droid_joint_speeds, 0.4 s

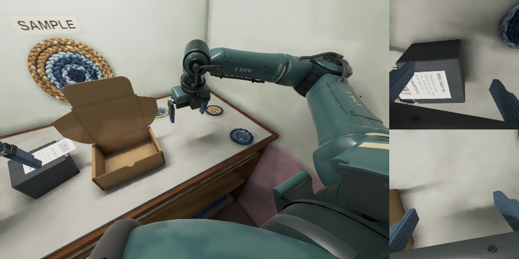R joints 101 49 -88 112 -94 88 -119, 474 -190 117, 30 2 -95, 3 -100 -1, 110. L joints 102 67 -87 118 -92 91 -126, 439 290 119, 26 1 -96, -7 100 -1, 110. Torso joints 240. Base. Camera 104 -37 396, 67 -33 -66, -44 -90 0

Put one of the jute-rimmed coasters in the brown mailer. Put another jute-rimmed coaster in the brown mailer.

[-0.08, -0.41, -0.10, -0.92, -0.14, -0.30, -0.53, 0.00, -0.06, -0.44, -0.13, -0.91, -0.13, -0.18, -0.28, 0.00, -0.002, 0.000, 0.000, 0.000]
